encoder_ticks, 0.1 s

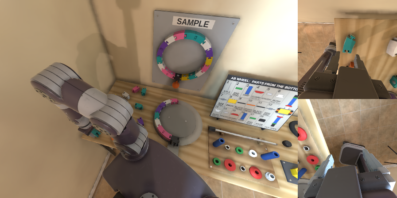R joints 55 12 23 134 1 11 8, 196 -382 836, 0 0 -100, -90 -43 0, 94. L joints 106 14 42 110 3 14 -4, -18 470 791, 1 1 -100, 96 26 1, 47. Torso joints 629. Base. Head 40 54. Camera -5 48 1496, 45 38 -81, 64 -77 0
2674,2180,2314,3574,2062,2172,2145,94,3255,2206,2523,3297,2083,2211,2005,47,629,0,0,2048,2503,2663

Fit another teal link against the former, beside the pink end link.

2674,2180,2314,3574,2062,2172,2145,94,3259,2212,2524,3293,2064,2207,2019,47,629,0,0,2048,2501,2662
